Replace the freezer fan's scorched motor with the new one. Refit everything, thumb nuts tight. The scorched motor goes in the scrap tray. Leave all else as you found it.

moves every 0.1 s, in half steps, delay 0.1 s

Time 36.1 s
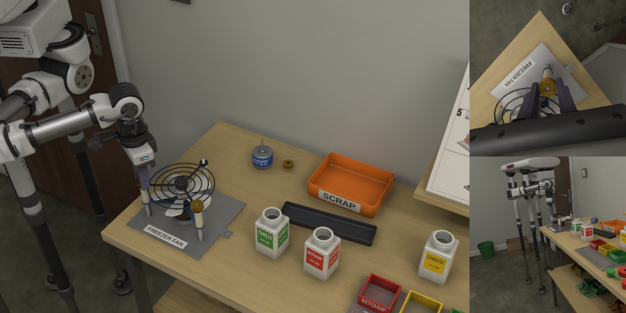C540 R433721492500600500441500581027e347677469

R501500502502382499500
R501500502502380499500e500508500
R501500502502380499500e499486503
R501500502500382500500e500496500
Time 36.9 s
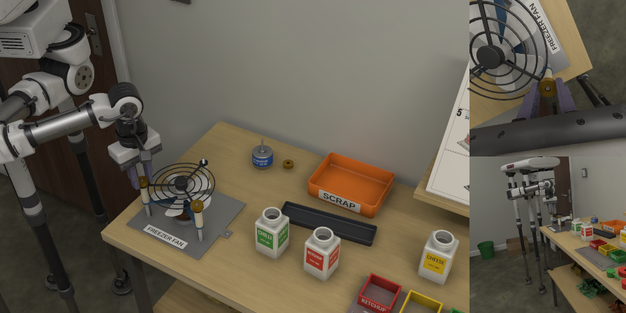C540 R433721492500600500424500434027e347677469

R501500502500496500500
R500500500500508500500
R500500500500548500500e496486502
R500500500500590500500
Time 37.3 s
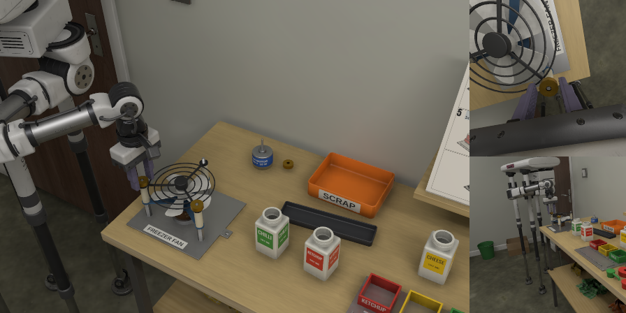C540 R434721492500600500438500422037e347676469

R500500500500610500500e495470504
R500500500500614500500
R499500498500614500500e496466506
R501500497500614500500
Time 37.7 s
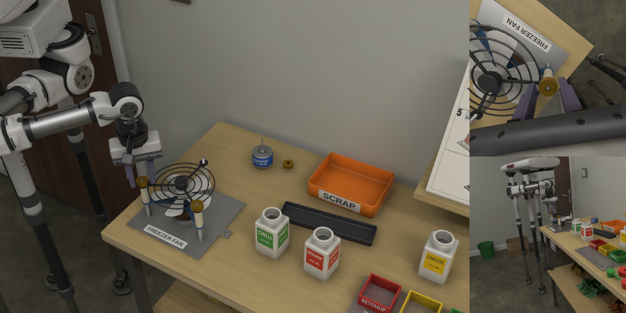C540 R434721492500600500403500475037e346671470

R500498500500614500500e499464507
R500500500502614499500
R500500500502614499500e496464511
R500500500500614500500
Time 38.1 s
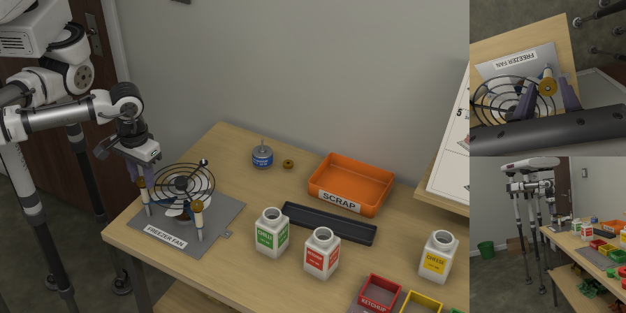C540 R434721492500600500424500565037e345663472

R500498500500614500500e501460511
R500500500500614500500
R499500498500614500500e500458513
R500500500500612500500e501480506
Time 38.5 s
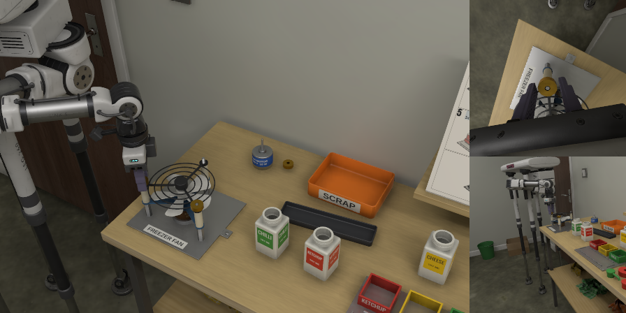C540 R434721492500600500500500600037e345655474

R500500500500612500500e500498500
R500500500500614500500
R500500500500614500500e500502500
R501500502500614500500
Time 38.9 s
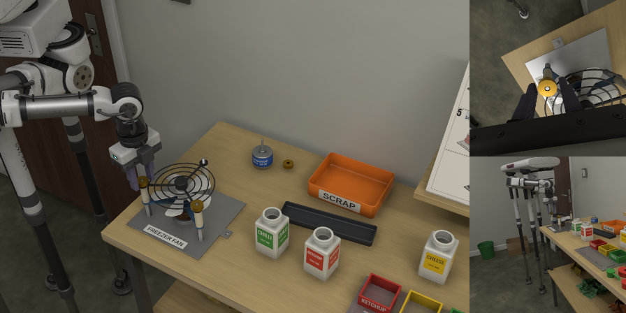C540 R434721492500600500568500574037e346651475

R500500500502614499500e497508499
R500500500500614500500e496506497
R500500500500614500500
R500500500500606500463e497504499
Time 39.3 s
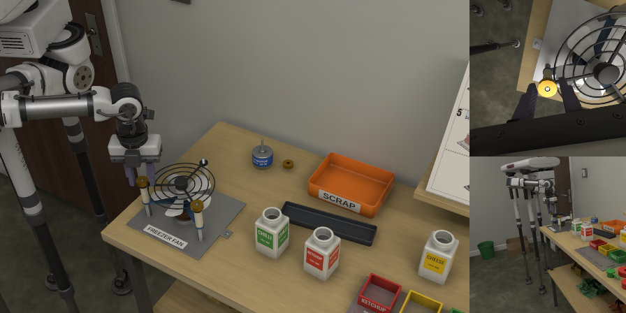C540 R434721492500600500599500486037e345652475

R500500500500566500500
R500500500500524500500
hold
hold
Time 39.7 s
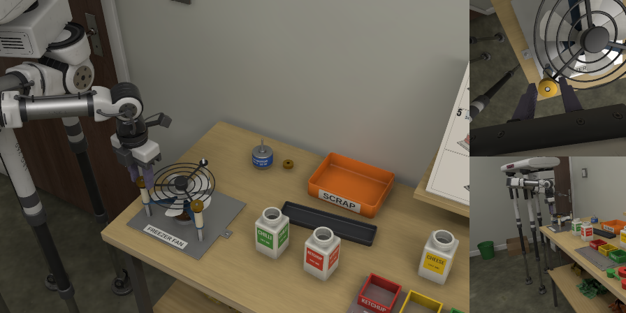C540 R434721492500600500579500439033e345652475

hold
hold
hold
R500500500500450500500
R500500500500400500500
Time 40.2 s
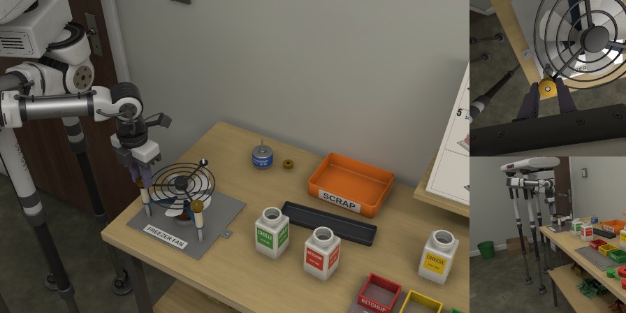C540 R434721492500600500579500439027e345652475

R500500500500382500500
R500500500500382500500e501540488
R500500500500382500500
R500500500500382500500e501532493
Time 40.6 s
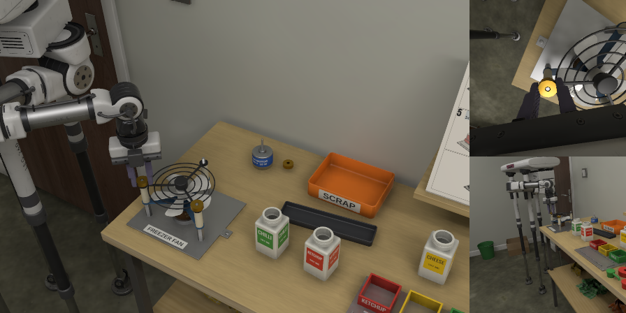C540 R433721492500600500596500526027e345661472

R501500502500382500500
R501500502502382499500
R503500501502380499500e504530494
R503500501500380500500
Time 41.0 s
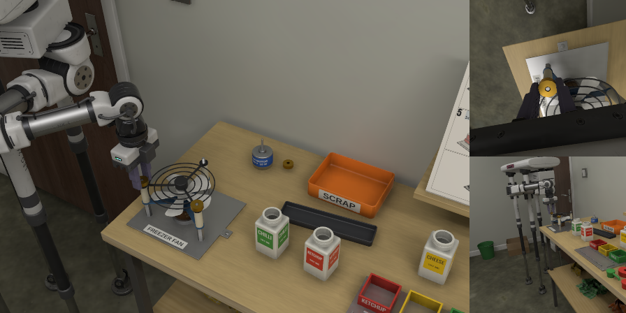C540 R433721492500600500540500591027e346669471

R503500501502382499500
R503500501502382499500e505532496
R503500501500380500500e503518496
R503500501500380500500e500492500
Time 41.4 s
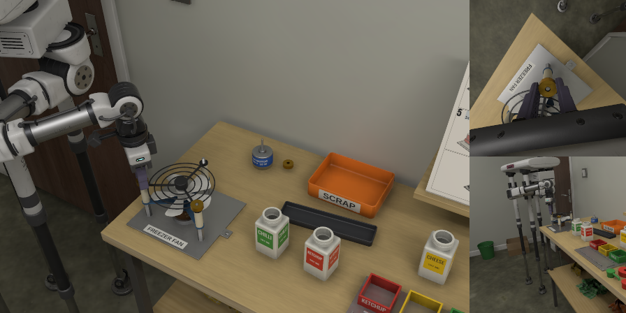C540 R433721492500600499454500589027e347676470

R503500501502382499500e498494501
R503500501502382499500
R503500501500382500500e500494500
R503500501500382500500e498482501
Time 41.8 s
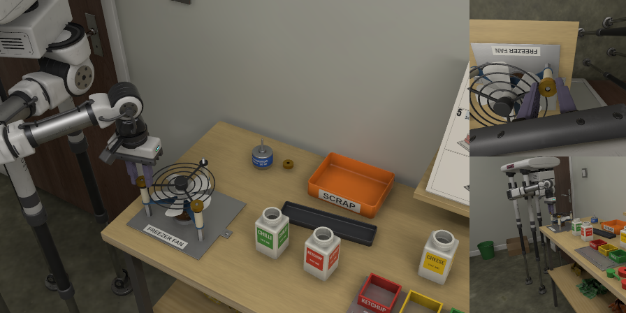C540 R433721492500600500402500520027e347677469

R501500502500382500500e502504499
R501500502500380500500e502506499
R501500502500380500500e501484502
R501500502500390500510
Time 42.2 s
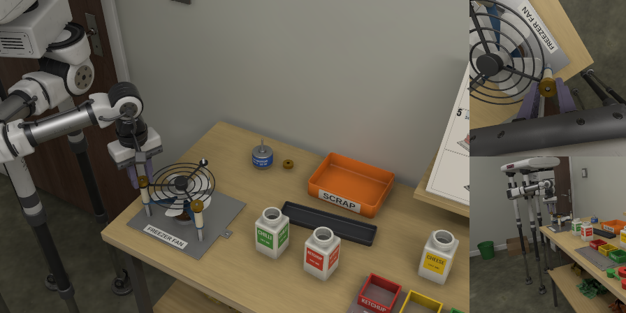C540 R433721492500600500423500436027e347676470

R501500502500432500500e502504499
R501500502500474500500
hold
hold
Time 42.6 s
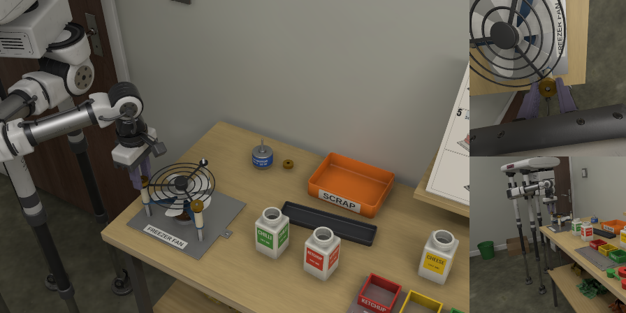C540 R434721492500600500457500410034e347676470

hold
R500500500500510500500
R500500500500548500500
R500500500500590500500e497476504
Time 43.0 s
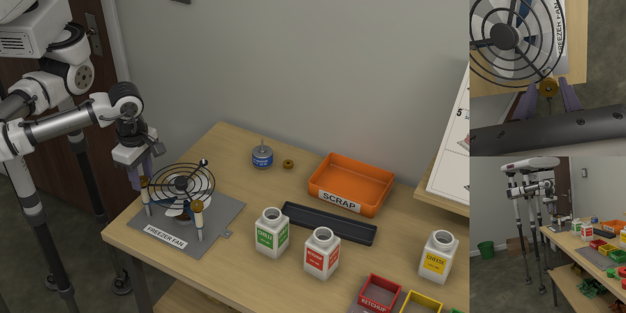C540 R434721492500600500454500411037e347675470

R500500500500610500500
R500500500500614500500e494468505
R499500498500614500500e494464507
R499500498500614500500
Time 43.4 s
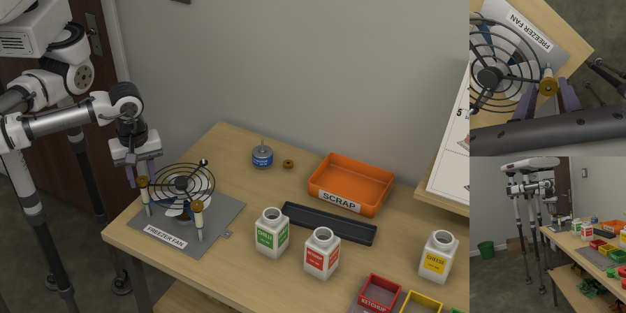C540 R434721492500600500403500477037e346670470

R500500500500614500500e499466507
R500500500500614500500e497464508
R500500500500614500500e498460510
R500500500500614500500
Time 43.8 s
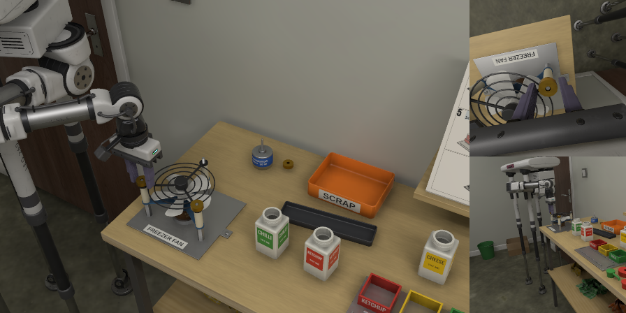C540 R434721492500600499419500559037e345662472

R500500500500614500500e501460511
R500500500502614499500
R500498500502612499500e498460514
R500498500500612500500e500488504
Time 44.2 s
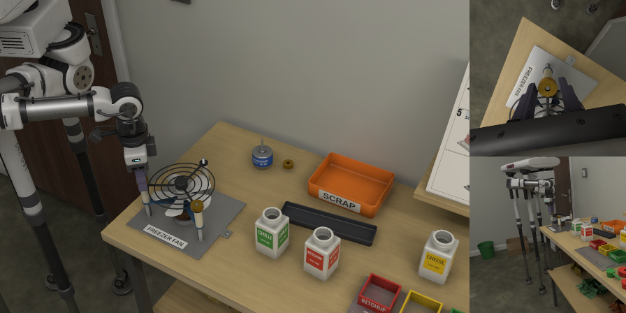C540 R434721492500600500491500600037e345654474

R500500500500614500500
R500502500500614500500e501494502
R500500500500614500500e502500499
R500500500500614500500
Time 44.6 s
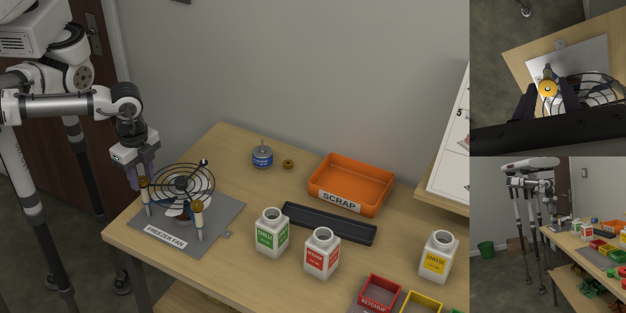C540 R434721492500600500561500579037e345651475

R500500500500614500500e501508497
R500500500500614500500
R500500500500614500500e501508497
R500500500500606500463e499508498
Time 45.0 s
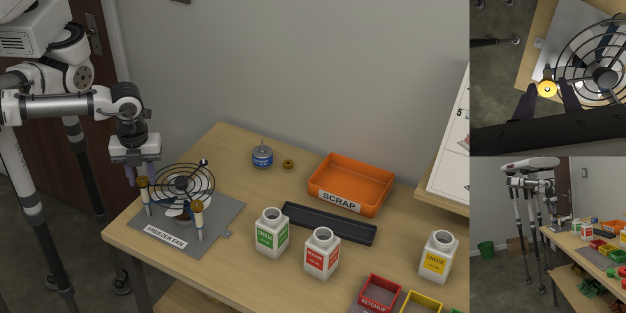C540 R434721492500600500600500494037e345651475

R500500500500566500500
R500500500500524500500
hold
R500500500
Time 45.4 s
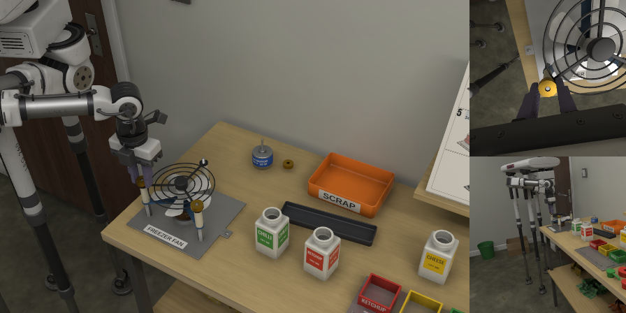C540 R434721492500600500589500455027e345652475

hold
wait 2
R500500500500450500500
R500500500500400500500
R500500500500382500500e500542487
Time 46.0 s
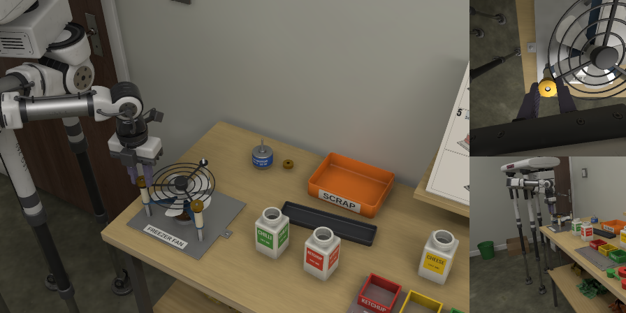C540 R433721492500600500598500480027e345654475

R500500500502382499500
R500500500502382499500e500538491
R500500500500382500500
R501500502500382500500e503532492
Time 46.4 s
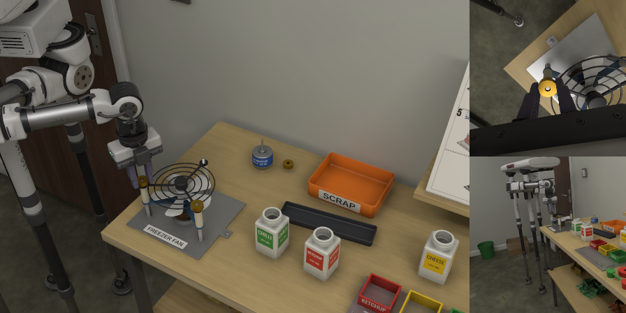C540 R433721492500600500578500563027e345663472

R501500502500380500500
R500500500502380499500
R500500500502382499500e505532496
R500500500500382500500
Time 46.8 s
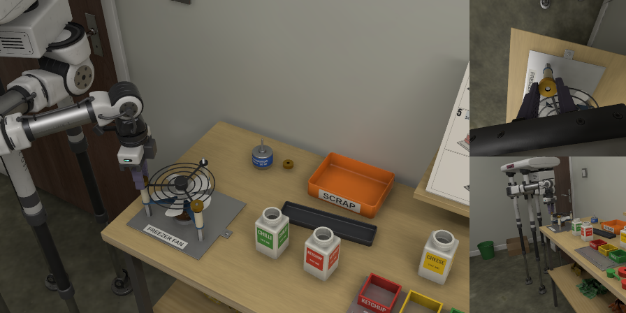C540 R433721492500600500500500600027e346671470

R501500502500382500500e505526496
R501500502500382500500e507524497
R500500500500380500500e501492502
R500500500500380500500e496490502
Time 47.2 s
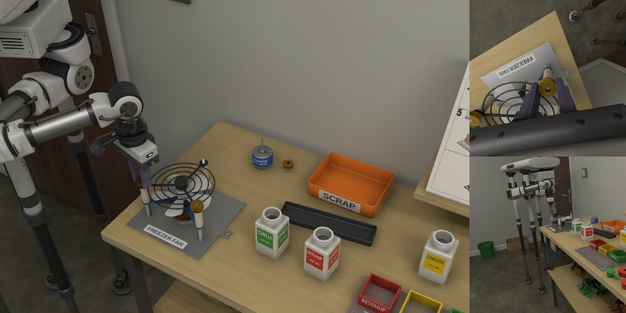C540 R433721492500600500422500563027e347676469

R501500502500382500500
R501500502500382500500e500498500
R501500502500382500500e496484502
R501500502500382500500e502504499
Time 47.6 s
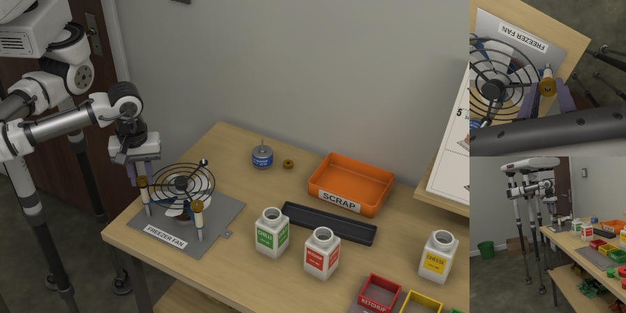C540 R433721492500600500401500490027e347676470

R501500502500380500500e504512498
R501500502500380500500e498490501
R501500502500390500510e498490501
R501500502500432500500
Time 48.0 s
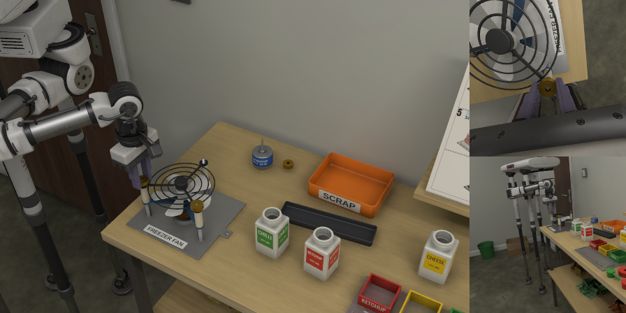C540 R433720492500600500455500411027e347675470

R501500502500474500500
hold
hold
hold
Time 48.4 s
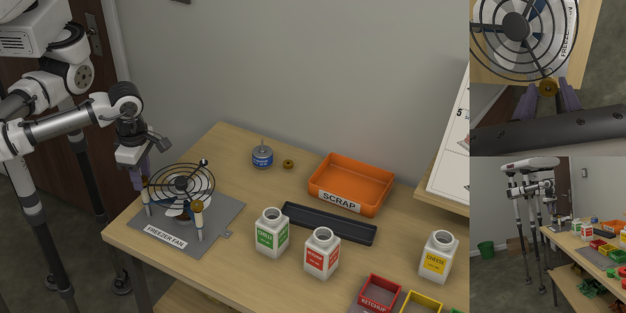C540 R434720492500600500474500403037e347675470

R500500500500508500500
R500500500500548500500
R500500500500592500500e495472504
R499500498500610500500
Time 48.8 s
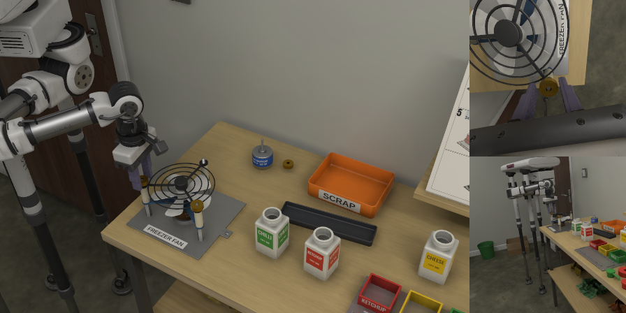C540 R434721492500600500451500413037e347675470

R499500498500614500500e496468506
R500500500500614500500
R500500500500614500500e494464507
R500500500500614500500
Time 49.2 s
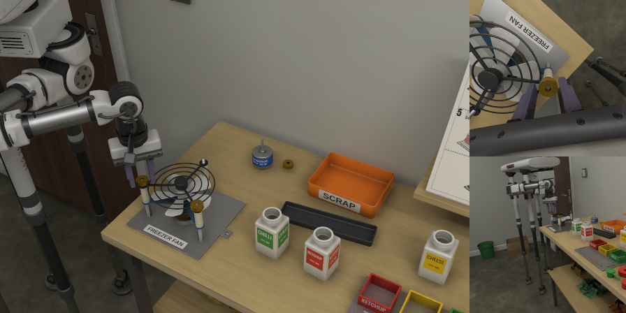C540 R434721492500600500405500469037e346668471

R500498500500614500500e497464508
R500500500500614500500e498460510
R499500498500614500500
R499500498502614499500e497464512
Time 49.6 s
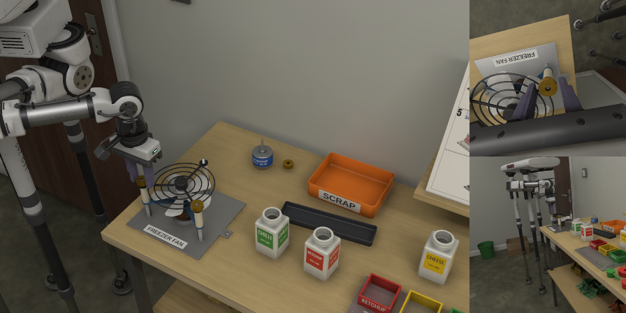C540 R434721492500600499420500561037e345660473

R500500500502612499500
R500498500500612500500
R500498500500614500500e502490504
R500500500500614500500
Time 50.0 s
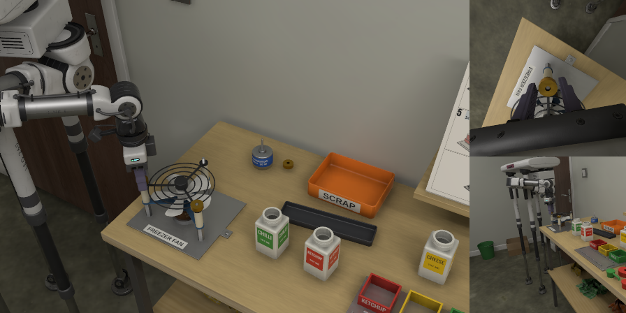C540 R434720492500600500493500600037e345652475

R500500500500614500500e503496501
R500500500500614500500e502500499
R500500500500614500500e500500500
R500500500500614500500e499506498
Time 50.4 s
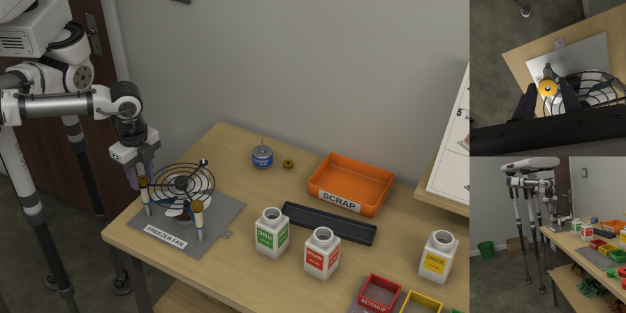C540 R434720492500600500563500577037e345652475

R500500500500614500500
R500500500500614500500e499506498
R500500500500606500463
R500500500500566500500
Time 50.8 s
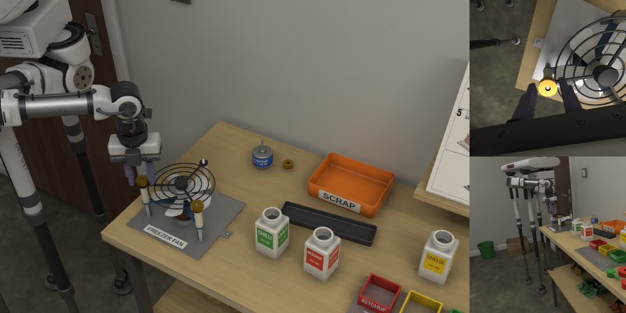C540 R434720492500600500600500493037e345652475

R500500500
hold
hold
hold
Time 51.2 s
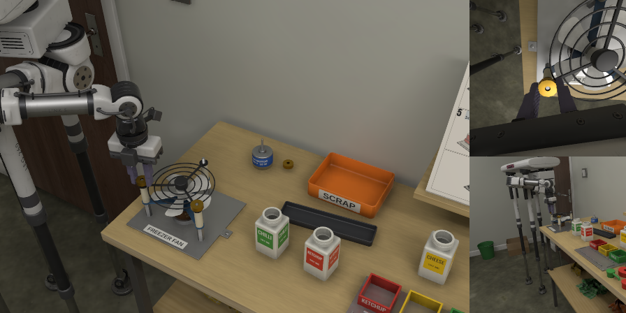C540 R434720492500600500597500474027e346651475

hold
hold
R500500500502452499500
R500500500502402499500
R500500500500384500500e500542487
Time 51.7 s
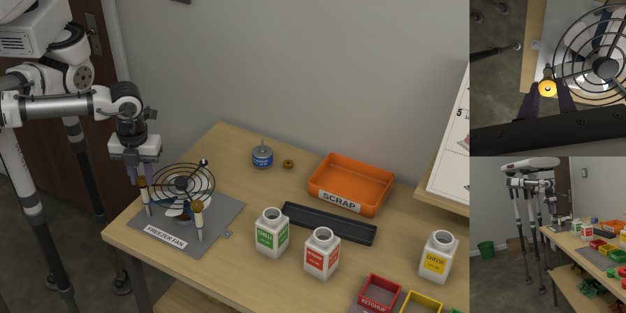C540 R433720492500600500600500498027e345653475

R500500500500382500500
R500498500500382500500e502536490
R500498500500382500500
R500498500502382499500e503538492
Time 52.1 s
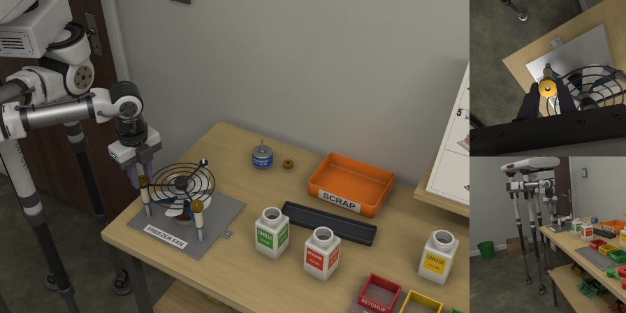C540 R433720492500600500565500576027e345662472

R501498502500384500500
R501498502500384500500e506532493
R501498502502382499500
R501498502502382499500e505528496
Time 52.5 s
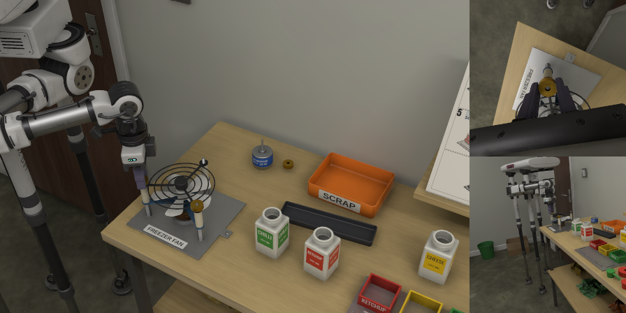C540 R433720492500600500493500600027e346670470

R501496502500382500500
R501496502500382500500e505522496
R501496502502382499500e501490502
R501496502500382500500e498488501
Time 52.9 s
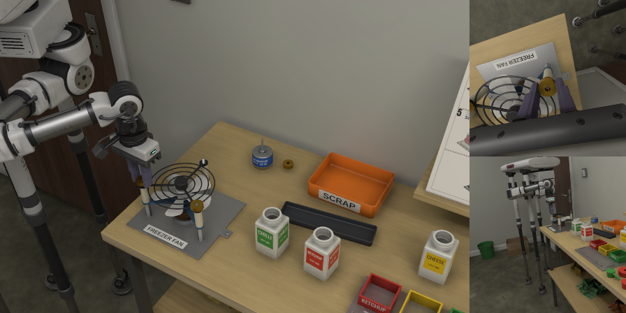C540 R433720492500600500413500549027e347676469

R501496502500382500500
R501496502502382499500e501494502
R501496502500382500500e496482502
R501494502500382500500
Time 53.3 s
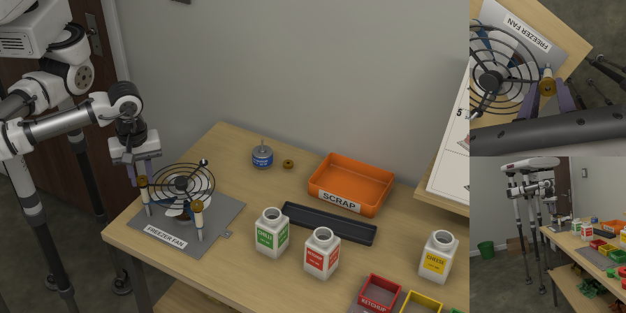C540 R433720492500600500407500463027e347675470

R501494502500382500500e500496500
R500496500500382500500e496486502
R500498500500390500500
R500500500500432500500
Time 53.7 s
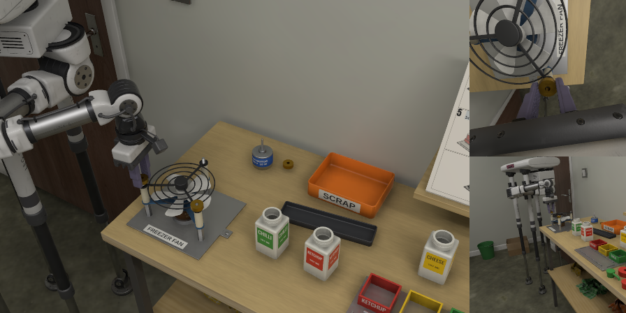C540 R433719492500600500470500405027e347674470

R500500500500476500500e504502500
hold
hold
R500480500
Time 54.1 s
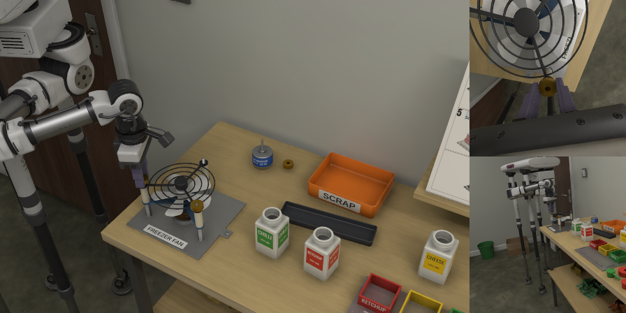C540 R434719492500600499489499401027e347676469

R504462500502504499500
R526464503500516500500e531468490
R550476507501530502500e556458482
R576490511501546502500e582462477
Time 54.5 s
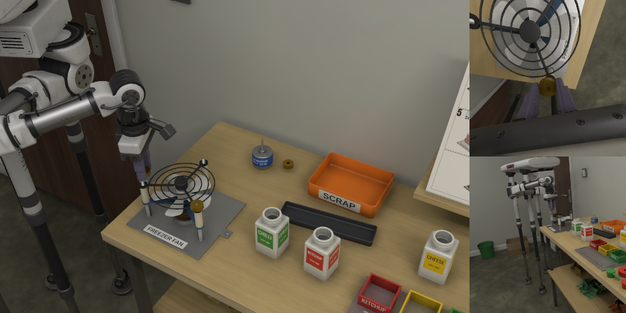C540 R437713492500600500481500402027e350672469

R594500511500560500500e598464478
R602506514499566498500e605466483
R604510513499566498500e604472491
R604514513499566498500e605478497
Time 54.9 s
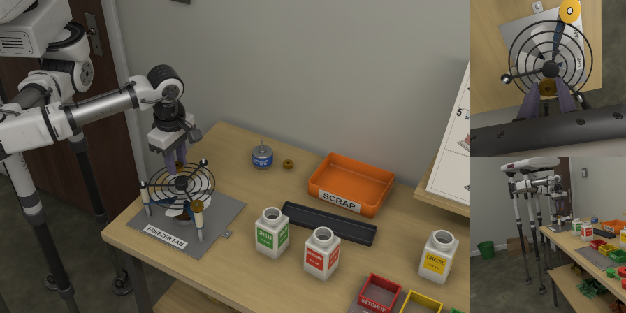C540 R457713495500600500440500420027e370663464

R604516513497566499500e606480503
R604518513497566499500e605490508
R604520513499566498500e599494513
R604524513499566498500e597498518
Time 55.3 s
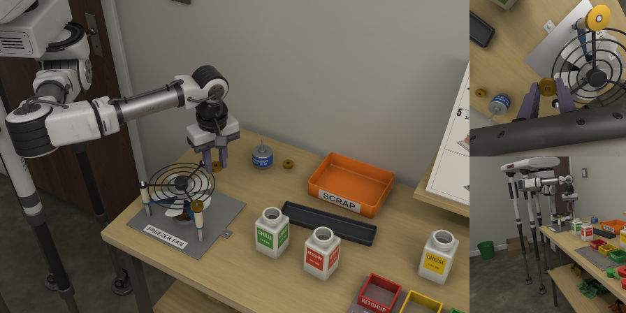C540 R480717498499600500409499458027e394660464

R601526512499566498500e595502523
R601532512499564498500e592510527
R598536511499562498500e590516530
R594544511499560498500e587522534
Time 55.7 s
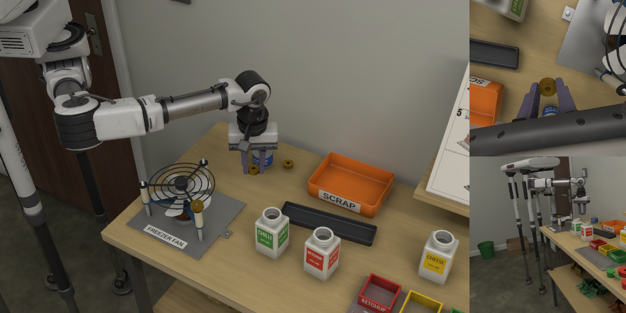C540 R499722501500600500400500500027e415660469

R589552511499558498500e582528537
R579566509499550498500e572538535
R565576507499542498500e559540532
R539574503499526498500
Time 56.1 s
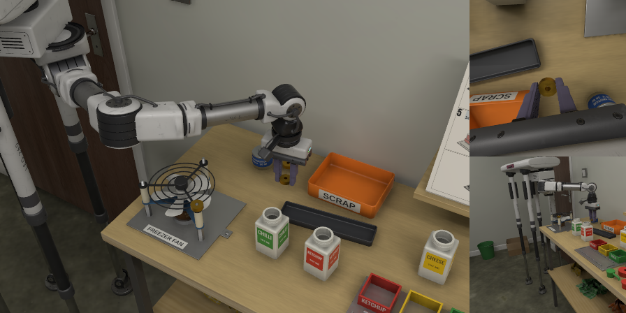C540 R521735504500600500410500544027e433666477

R516562501499512498500
R504546500
R499530498
R499516498
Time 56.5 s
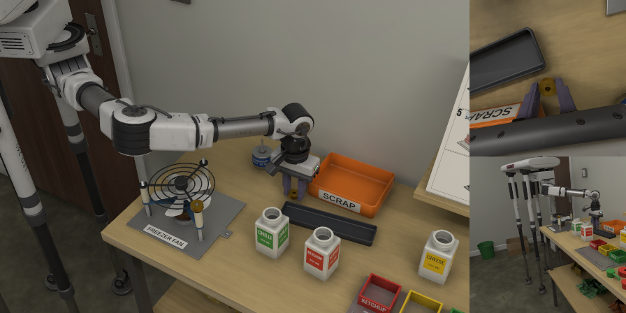C540 R525747504500600500415500553027e438673480

hold
hold
R500504500500500500516
hold
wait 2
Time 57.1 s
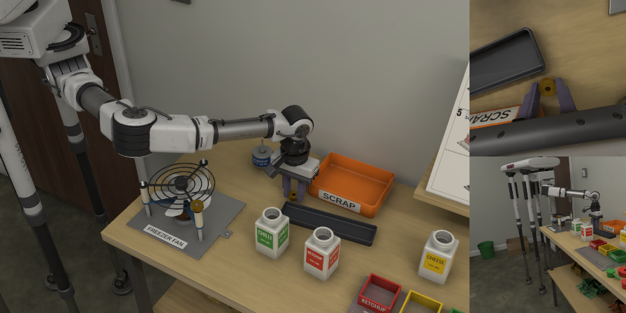C540 R524748504500600500415500553027e438674480

hold
hold
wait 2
R499474498501510502500
R498448496501526502500e496470500
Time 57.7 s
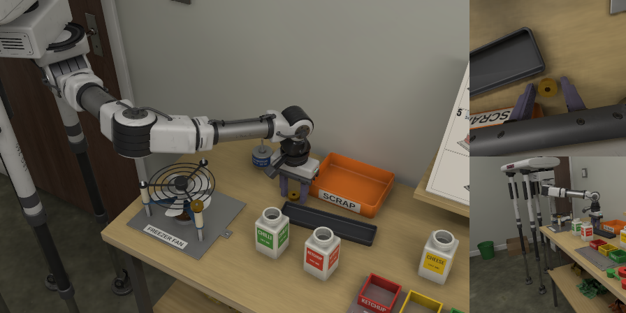C540 R524748504500600500415500553043e438675480

R488432493500560500500e487454495
R475430485500594500500e470446488
R458440476500610500500e455450479
R443454467500612500500e443454474
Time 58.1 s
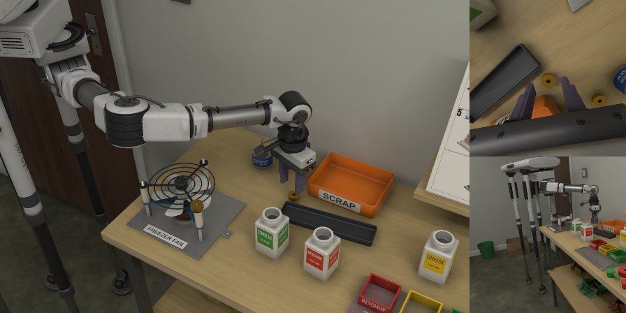C540 R523737503500600500437500577043e435666479

R434466463500612500500e433460472
R432472459500612500500e431460475
R432474459502612499500e431458480
R432474459500614500500e428472479
